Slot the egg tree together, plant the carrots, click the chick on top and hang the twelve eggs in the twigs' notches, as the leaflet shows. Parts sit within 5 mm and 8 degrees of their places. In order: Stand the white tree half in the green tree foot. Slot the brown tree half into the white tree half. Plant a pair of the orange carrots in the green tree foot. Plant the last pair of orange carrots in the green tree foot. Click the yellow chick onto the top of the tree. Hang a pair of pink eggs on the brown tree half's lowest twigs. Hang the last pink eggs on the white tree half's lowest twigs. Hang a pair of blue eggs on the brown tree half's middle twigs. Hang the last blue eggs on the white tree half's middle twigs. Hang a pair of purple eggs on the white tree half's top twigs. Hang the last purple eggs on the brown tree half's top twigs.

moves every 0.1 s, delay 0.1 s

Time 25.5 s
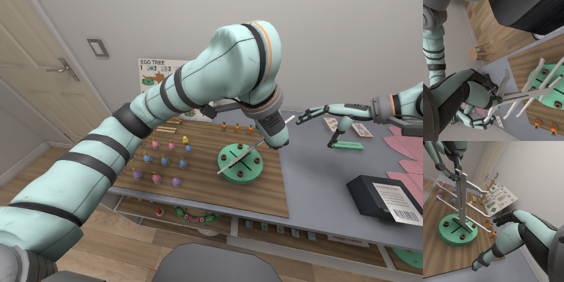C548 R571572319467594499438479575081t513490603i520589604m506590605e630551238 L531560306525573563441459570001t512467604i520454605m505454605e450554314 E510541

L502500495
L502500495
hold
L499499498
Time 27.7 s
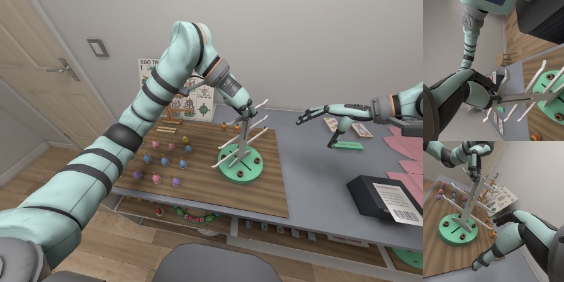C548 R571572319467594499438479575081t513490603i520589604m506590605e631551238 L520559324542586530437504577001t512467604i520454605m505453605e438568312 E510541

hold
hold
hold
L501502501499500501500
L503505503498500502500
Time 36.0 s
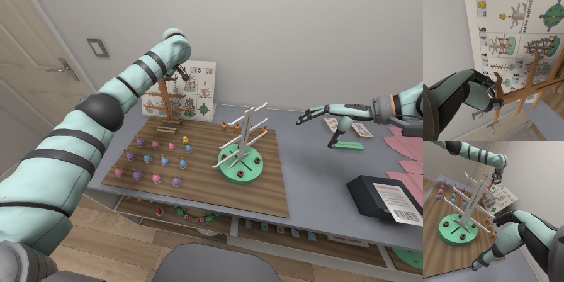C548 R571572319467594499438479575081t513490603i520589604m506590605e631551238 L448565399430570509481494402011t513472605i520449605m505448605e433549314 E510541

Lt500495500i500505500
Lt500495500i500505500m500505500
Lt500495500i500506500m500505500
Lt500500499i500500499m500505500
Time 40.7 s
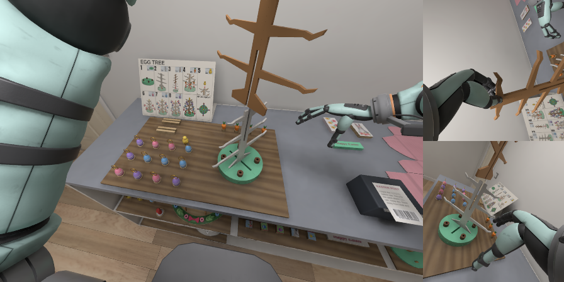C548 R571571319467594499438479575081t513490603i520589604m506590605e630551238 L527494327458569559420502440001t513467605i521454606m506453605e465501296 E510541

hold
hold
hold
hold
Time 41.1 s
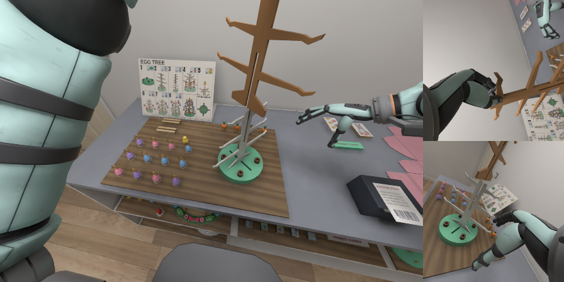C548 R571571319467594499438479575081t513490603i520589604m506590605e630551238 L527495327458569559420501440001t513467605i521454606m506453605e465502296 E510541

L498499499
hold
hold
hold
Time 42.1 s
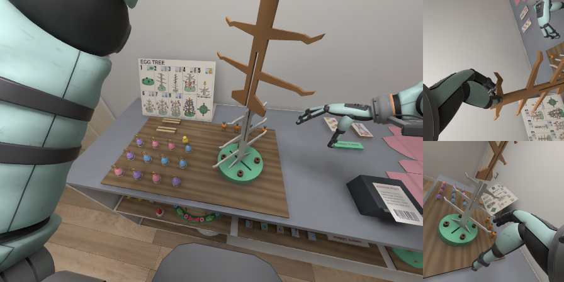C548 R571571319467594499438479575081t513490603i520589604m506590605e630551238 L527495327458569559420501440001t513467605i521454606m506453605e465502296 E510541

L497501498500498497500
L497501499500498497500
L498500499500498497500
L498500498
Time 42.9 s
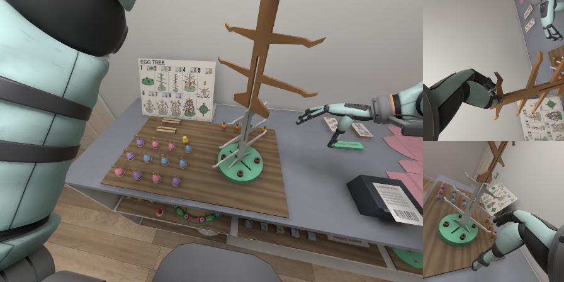C548 R571571319467594499438479575081t513490603i520589604m506590605e630551238 L527496327459571557422505438001t513467605i521454606m506453605e463502297 E510541

hold
hold
L498497499
L498496498
L497496499499500500500
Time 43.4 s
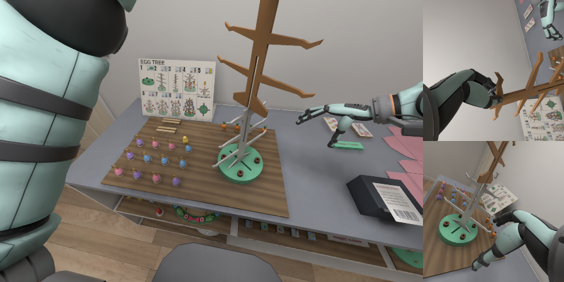C548 R571571319467594499438479575081t513490603i520589604m506590605e630551238 L527496327459571557422505438001t513467605i521454606m506453605e463502296 E510541

L496497501498500499500
L496498502498500499500
L496498502498500500500
L497499500
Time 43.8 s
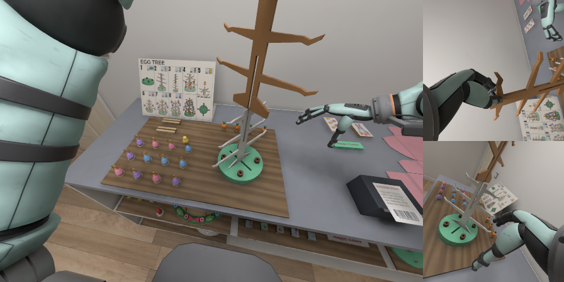C548 R571571319467594499438479575081t513490603i520589604m506590605e630551238 L526496328460573555422504438001t513467605i521454606m506453605e463502297 E510541

L498500499
L498501498t504483493i498508497
hold
L499500499
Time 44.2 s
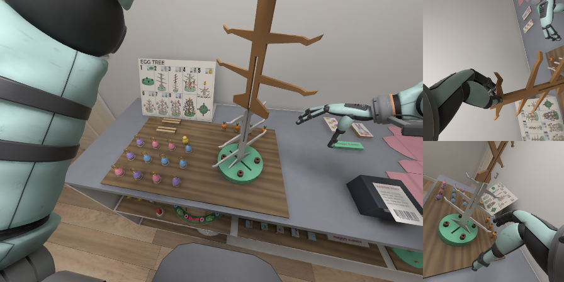C548 R571571319467594499438479575081t513490603i520589604m506590605e630551238 L525497328460573555422503438001t514467605i521454606m506453605e462502297 E510541

L499499499
hold
hold
L498507498
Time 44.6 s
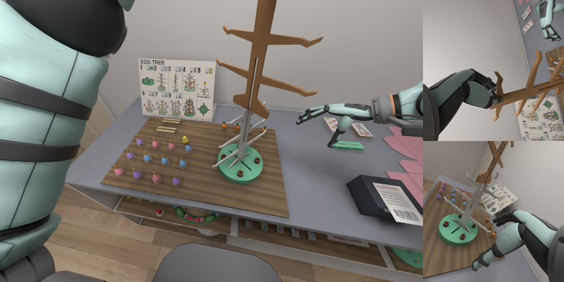C548 R571571319467594499438479575081t513490603i520589604m506590605e630551238 L526497328460573555422503438001t514467605i521454606m506453605e463502297 E510541

L498516498
L498526498
L499532498499501500500e494520514
L499535499
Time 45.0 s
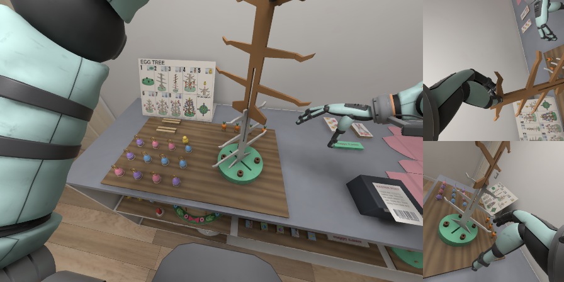C548 R571571319467594499438479575081t513490603i520589604m506590605e630551238 L526506328460573555422504438001t514467605i521454606m506453605e460508301 E510541

L499536498500501500500
L499535498500501500500
L499531498499501500500
L499523498
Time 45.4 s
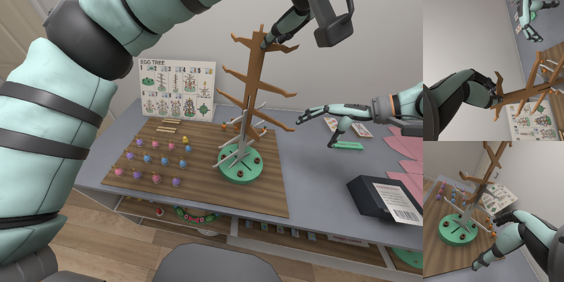C548 R571572319467594499438479575081t513490603i520589604m506590605e630551238 L526522328461573556421503439001t514467605i521454606m506453605e457515306 E510541

L499515498
L499508498
L498503499e501508503
L498501499
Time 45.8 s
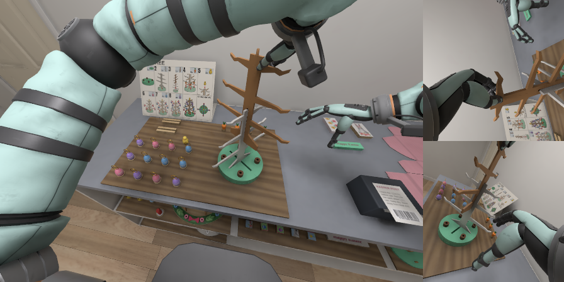C548 R571572319467594499438479575081t513490603i520589604m506590605e630551238 L526529327461574555420503440001t514467605i521454606m506453605e456518307 E510541

hold
hold
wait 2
L498498498
L498496498
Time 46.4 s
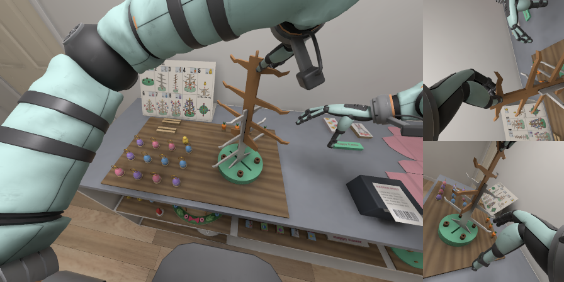C548 R571572319467594499438479575081t513490603i520589604m506590605e630552238 L526529327461574555420503440001t514467605i521454606m506453605e456518308 E510541

Lt502484494
hold
hold
L499500499
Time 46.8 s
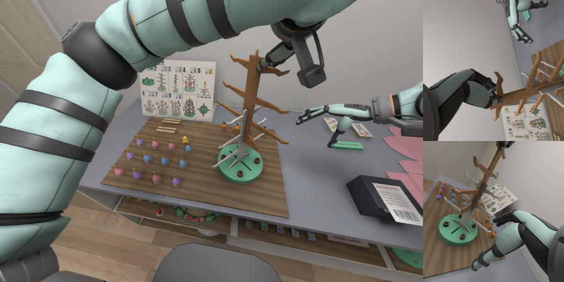C548 R571572319467594499438479575081t513490603i520589604m506590605e630552238 L526529327461574555420503440001t514467605i521454606m506453605e456518307 E510541

L499501499501501500500
L498501499
L498499499500500500500
hold
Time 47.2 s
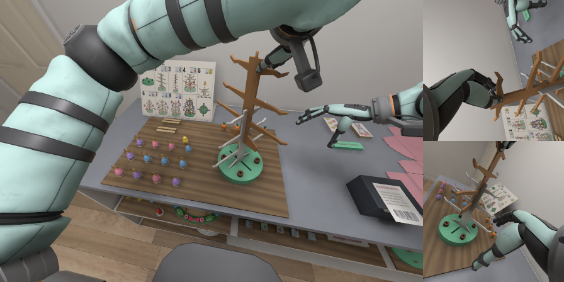C548 R571572319467594499438479575081t513490603i520589604m506590605e630552238 L526530327461573556420503440001t513467605i521454606m506453605e456519308 E510541

hold
hold
L498505498
L498513498
L499521498
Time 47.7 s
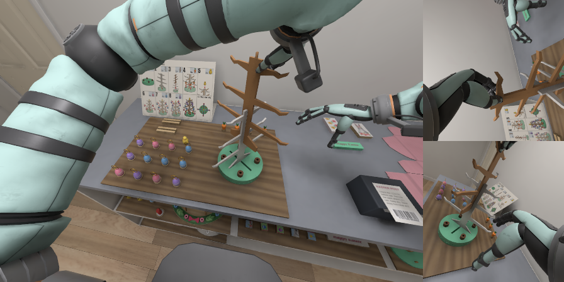C548 R571572319467594499438479575081t513490603i520589604m506590605e630552238 L526532327461573556420503440001t513467605i521454606m506453605e456520308 E510541

L500527497
L501530497e503521506
L501531497e503523506
L500529496e501520505
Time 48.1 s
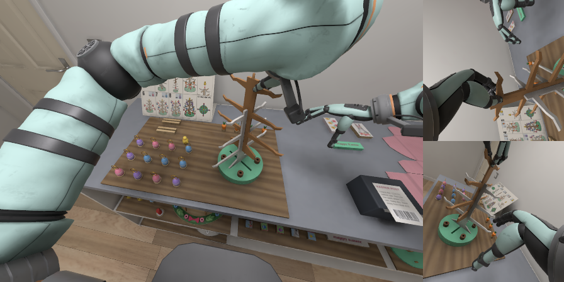C549 R571571319467594499438479575081t513490603i520589604m506590605e630551238 L527544327461573556420503440001t513467605i521454606m506453605e456527311 E510541

L500524496501500500500e502515503
L499518497e503513502
L499512498
L499506499
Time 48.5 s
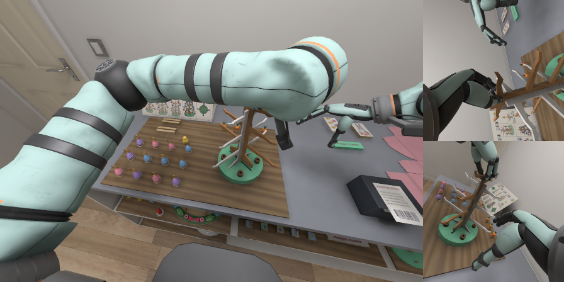C548 R571571319467594499438479575081t513490603i520589604m506590605e630551238 L527555326461573556420503440001t513467605i521454606m506453605e456533312 E510541

L498503499
L498501499
L499500499
hold
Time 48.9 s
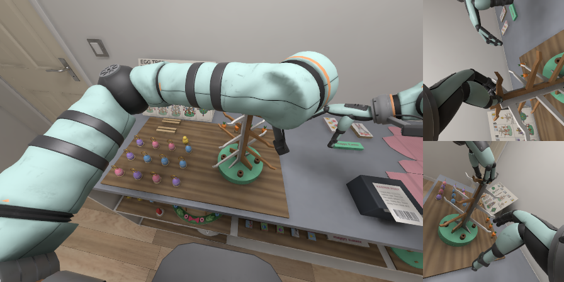C548 R571571319467594499438479575081t513490603i520589604m506590605e630551238 L527557326461573556420503440001t513467605i521454606m506453605e456534312 E510541

hold
hold
L499500499
L499501499
L498501499
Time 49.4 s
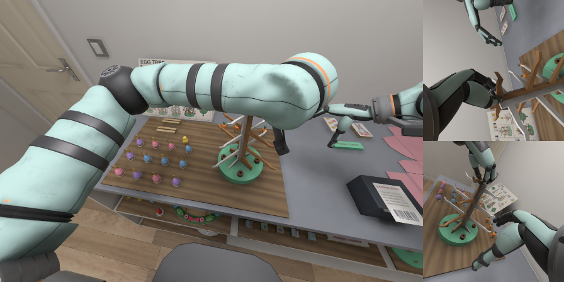C548 R571571319467594499438479575081t513490603i520589604m506590605e630551238 L527557326461573556420503440001t513467605i521454606m506453605e456534312 E510541

hold
L499499499
hold
hold
hold
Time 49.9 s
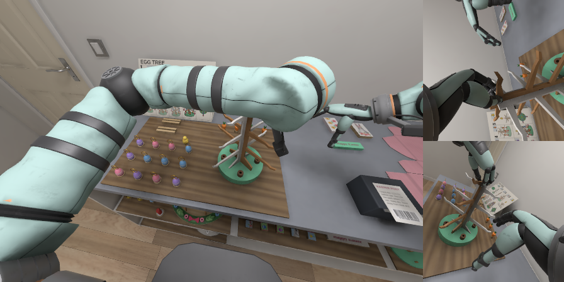C548 R571571319467594499438479575081t513490603i520589604m506590605e630551238 L527558326461573556420503440001t513467605i521454606m506453605e456535312 E510541

L500503497
L501507495501500501500
L501507495502500501500
L501505496
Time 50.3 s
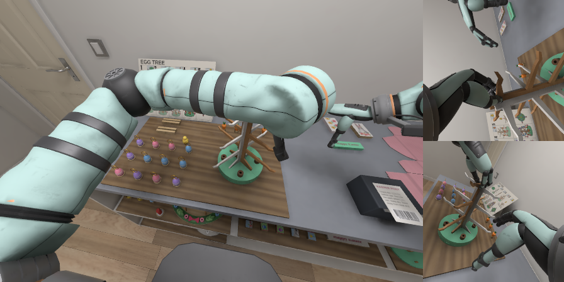C548 R571571319467594499438479575081t513490603i520589604m506590605e630551238 L528561325460572557420503440001t513467605i521454606m506453605e458535312 E510541

L500503497501500501500
L499501498
hold
L499499498
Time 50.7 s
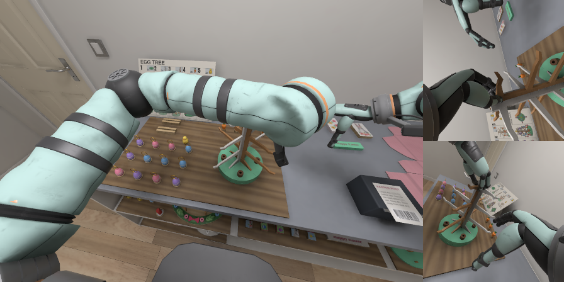C548 R571571319467594499438479575081t513490603i520589604m506590605e630551238 L529562324459571558420503440001t513467605i521454606m506453605e458536312 E510541

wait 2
Lt502487496i498506498m499506498
Lt501496498i499502499m500502499
Lt500501500i500499500m500499500
Lt500501500i500499500
Lt500501500i500498500m500498500
Lt500502500i500498500m500497500
Lt500506500i500494500m500494500
Lt500507500i500493500m500494500
hold
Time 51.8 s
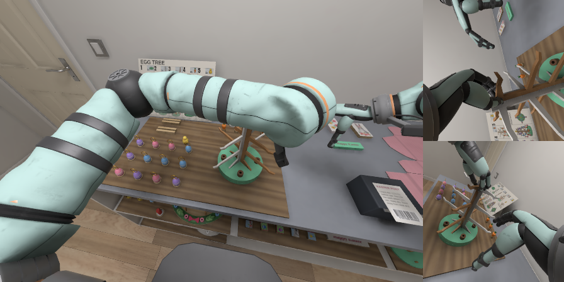C548 R571571319467594499438479575081t513490603i520589604m506590605e630551238 L529562324459571558420503440012t513473605i521448606m506448605e458536312 E510541

Li499498500
hold
hold
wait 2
R495505512499501499500t500505501i500492501m500494500 L503490492
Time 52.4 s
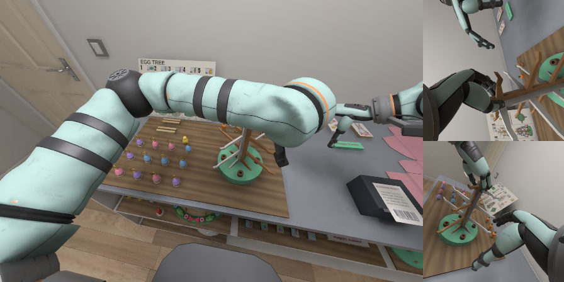C548 R571571319467594499438479575081t513490603i520589604m506590605e630551238 L529562324459571558420503440019t513476605i520445606m506445605e458536312 E510541

R491512525t500511501i500486501m500489500 L507480486500500499500t500502500i500498500m499499500
R487517535499502499500t500512501i500487501m500488500 L502475493496499494500t500505500i500495500m499495500
R484520542t500512500i500489500m500488500 L493472504493498489500e486498503
R482522545500502499500t500511500i500489500m500488500 L481473520491498487500m500497500e472511508
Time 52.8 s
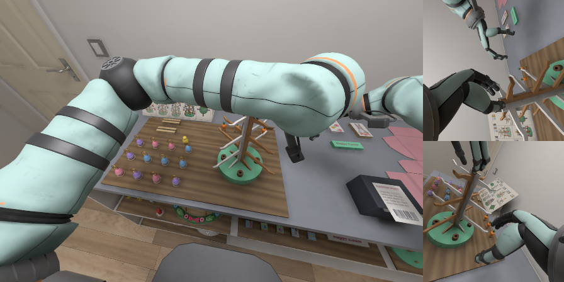C548 R566579334468595497439481577060t513502605i520573606m506576605e624558253 L529552322465577553421507439026t513480605i520441606m505441605e457530311 E510541

R481523545500503498500t500512500i500490500m500488500 L471477534490498486500e465519509
R480524543501503498500t500512500i500490500m500488500 L467487541490498487500e462527508
R480526541501503499500t500509500i500495500m500495500 L468499543489498488500e466534506
R481528539t500503500i500497500m500495500 L472513542489498489500
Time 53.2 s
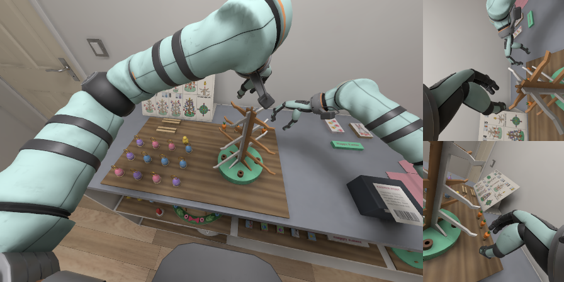C549 R559591353469595497441483579034t513516605i520561606m506563605e612565269 L518547339481590538425511435029t513481605i520440606m505440605e442541314 E510541

R481529538501502500500t500499500i500498500m500499500 L477525540489498490500
R480530537501503499500t500506499i500495499m500495499 L481532536489499491500
R480531534t500502500i500499500m500499500 L484538533490499491500
R482527525502502499500i500501500 L488541531491499491500
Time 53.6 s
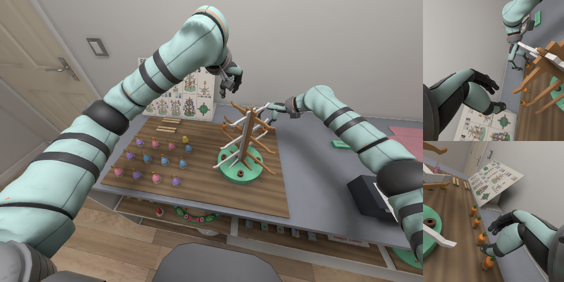C549 R551604369469595497443483580027t513519604i520558605m506559605e594570281 L510562355494598521428510431029t513481605i520440606m505440605e433556313 E510541

R487522515 L491542529492499491500
R493511507501502500500 L494543527493499491500
R498502501 L496544526494499491500
R500499498 L498545525495499490500
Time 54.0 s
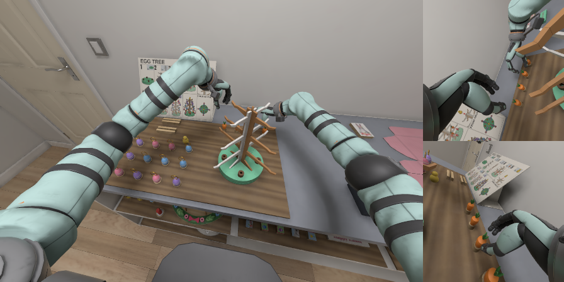C549 R548611374469595499445483581029t513518605i520560605m506560605e587572284 L507581368507599509430511429029t513481605i520440606m505440605e432570310 E510541

L499546524495499489500
L502547522495499489500
L504546519495498489500
L505539512495498490500
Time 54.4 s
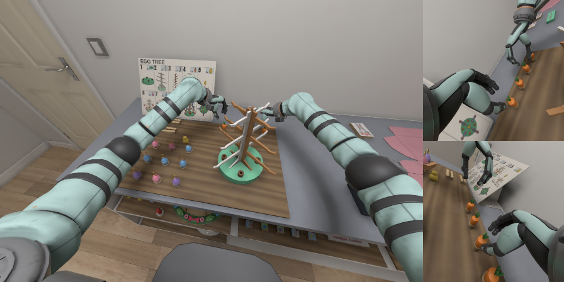C549 R548611374469595499445483582029t513518605i520560605m506560605e587572284 L508603378523597500434516427029t513481605i520440606m505440605e436580307 E510541

L506529505495498491500
L504514501
hold
hold
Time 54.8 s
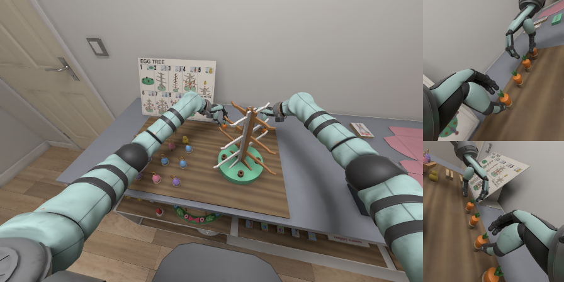C549 R547611374469595499445483582029t513518605i520560605m506560605e587572284 L510611380530595496436517425029t513481605i520440606m505440605e439583305 E510541

L500498498
hold
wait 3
L501498499
hold
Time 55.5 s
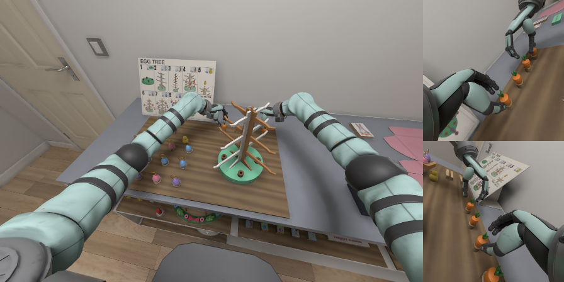C549 R547611374469595499445483582029t513518605i520560605m506560605e587572284 L510611380530595496436517425029t513481605i520440606m505440605e439583306 E510541

R500497498 L501498498
hold
hold
hold
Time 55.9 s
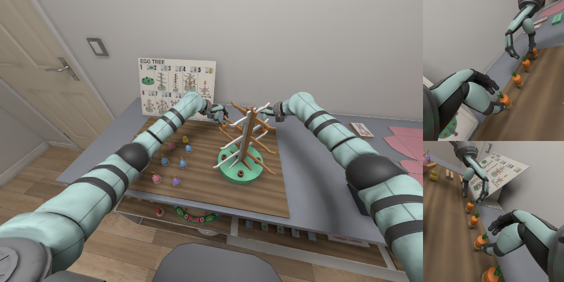C549 R548611374469595499445483582029t513518605i520560605m506560605e587572284 L510611380530595496436517425029t513481605i520440606m505440605e439583306 E510541

R497506498 L501505498
R495513497t500503500i500497500m500497500 L503512498t500495500i500504500m500503500
R494514497t500505500i500495500m500495500 L504513498t500493500i500507500m500505500
R495511498t500505500i500495500m500495500 L504511498t500493500m500505500
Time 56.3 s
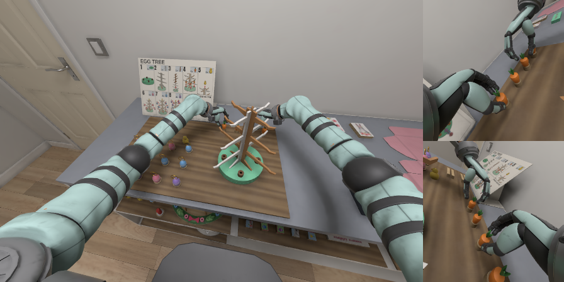C549 R546616374469595499445483581024t513521605i520558605m506557605e586574284 L512615380530595496436517425022t513478605i520443606m505443605e441585305 E510541

R497506498500500499500t500505500i500495500m500495500 L502506498i500504500m500505500
Rt500502500i500498500m500499500 Lt500496499i500503499m500501500
Rt500505499i500497499m500498499 Lt500495498m500501499
Lt500493498i499505499m500503499
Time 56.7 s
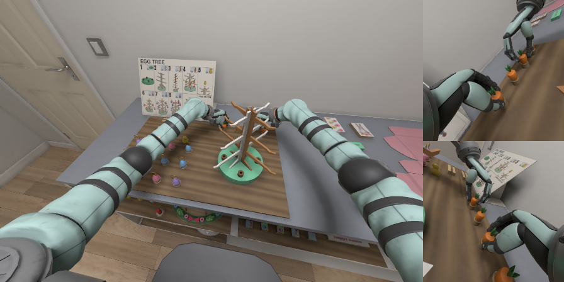C549 R545618374470595499445483581018t513523605i520555606m506555605e585575284 L512618380530595496436517425017t513475605i520446606m505445605e441585305 E510541

Rt500507498i500496499m500496499
hold
R500496498 L500496499t501493499
R500488498t501506499 L499487498
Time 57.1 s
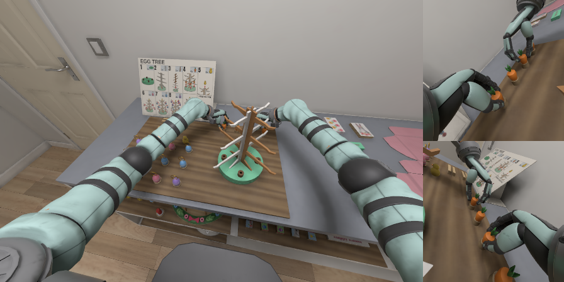C549 R545617374470595499445483581017t512524604i521554605m506554605e585575284 L512617380530595496436517425017t512475605i520447606m505445605e441585305 E510541

R502480496 L496478495500499500500
R511478485500500501500 L485476484499497500500
R520480473500500502500 L474477473499495499500t501494499i500504499
R525482465500500502500e542499474 L470476465498494499500t501495499i500503499m500502499
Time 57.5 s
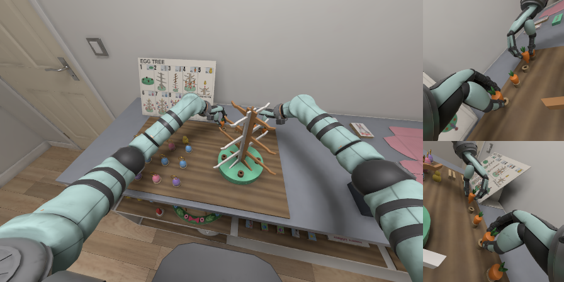C549 R550609368469595499445482582017t513524605i521554605m506554605e595574279 L506608373531595497440517422017t512475605i520447606m505445605e431587303 E510541

R528481461499500502500 L469475461498494500500t501496499
R527481459499502502500 L473476457498492500500m500501499
R523483458499504500500 L481479453498491499500t501496499i499502499m500501500e470506484
R514486456498508498500 L497487450499490499500
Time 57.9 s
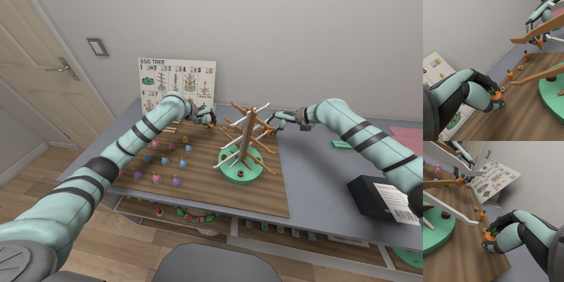C549 R561602351468595501448482584017t513524605i521554605m506554605e614571264 L495598356532595500450517415017t513476605i520447606m505445605e414590296 E510541

R502489455498513498500 L512497450500490499500t501493498i499504499m500502499
R485496458499515498500 L523507453501492499500t501492498m500503499
R470502463499515499500 L529514458502495500500
R461507468499515500500 L526516468502498501500
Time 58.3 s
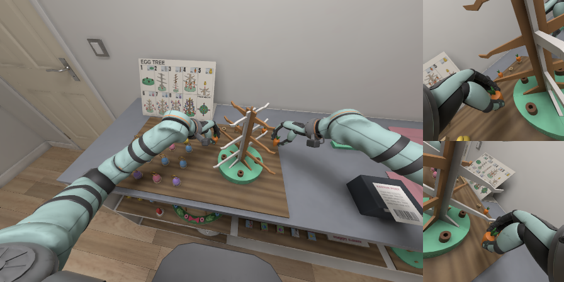C548 R556601334472596506467484593017t513524605i521554605m506554605e623565253 L504601336533594506462519410017t513475605i520446606m505445605e416597293 E510541

R460508474500515501500e490521507 L519513478501499501500
R470507483501513501500 L510507488
R482507490501510501500
R491504495
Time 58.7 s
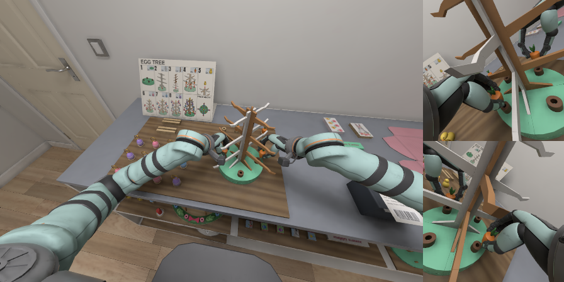C548 R543605326473595513487483598017t513524605i521554605m506553605e620574255 L509605330532594508463520409017t513475605i520446606m505445605e421601291 E510541

R497501498500502500500
hold
hold
hold
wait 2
